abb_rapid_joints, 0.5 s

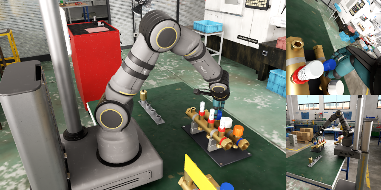R joints 27 24 28 115 40 18 -76, 500 62 101, 0 -1 -100, 80 60 -1, 45, tips 12 10 105, 20 67 106, 5 68 105. Torso joints 592. Base. Camera -75 -594 620, 32 83 -46, 93 -37 -4
MoveAbsJ [26.7,24.1,27.9,115.3,39.8,18.4,-75.9], vmax, fine, tool0;
g_MoveTo 44.5;
Set_thumb [12.5,10.4,104.6];
Set_index [20.2,67.2,105.7];
Set_middle [5.4,67.9,105.2];
Set_torso [591.5];
Set_base [0.0,0.0,0.0];

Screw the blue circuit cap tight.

MoveAbsJ [26.2,48.3,32.9,79.2,12.1,70.0,-113.0], vmax, fine, tool0;
Set_thumb [12.4,9.9,104.6];
Set_index [20.2,66.9,105.6];
Set_middle [5.4,67.8,105.3];
Set_base [-0.1,-0.1,0.0];
